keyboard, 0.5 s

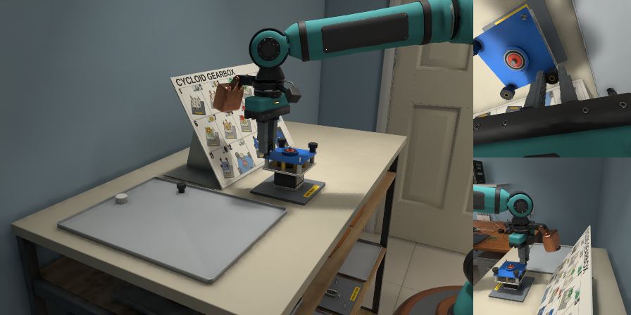R 70 282 911, 0 100 0, -67 0 -74, 20. Base. Camera 399, 0 32 95, 100 0 0

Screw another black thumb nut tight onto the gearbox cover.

> r1 e60 x20
